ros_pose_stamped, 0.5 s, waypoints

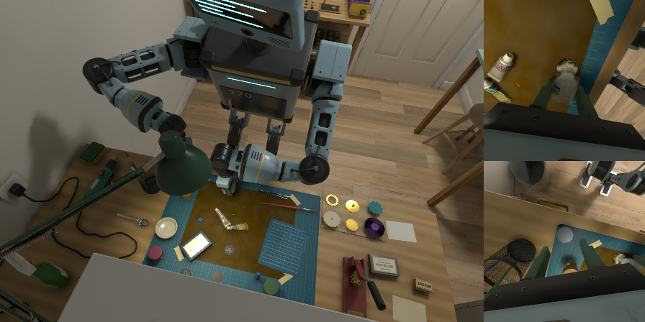R 374 -215 851, 0 -1 -100, -51 86 0, 58. L 399 0 792, 0 17 -99, -100 0 0, 42. Base. Camera 901 153 1760, -55 -13 -83, -27 96 3
right_pose: {position: {x: 0.3744, y: -0.2153, z: 0.8512}, orientation: {x: 0.265, y: -0.964, z: 0.003, w: 0.003}}
right_gripper: {position: 0.0578}
left_pose: {position: {x: 0.3988, y: -0.0005, z: 0.7916}, orientation: {x: -0.704, y: 0.706, z: 0.059, w: 0.059}}
left_gripper: {position: 0.0423}
base: {forward: 0.0000, left: 0.0000, turn_left: 0.000}

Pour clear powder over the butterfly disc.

right_pose: {position: {x: 0.3743, y: -0.2155, z: 0.8510}, orientation: {x: 0.266, y: -0.964, z: 0.003, w: 0.003}}
left_pose: {position: {x: 0.4012, y: -0.0018, z: 0.7926}, orientation: {x: -0.703, y: 0.705, z: 0.066, w: 0.063}}
left_gripper: {position: 0.0326}
base: {forward: -0.0001, left: 0.0000, turn_left: 0.000}
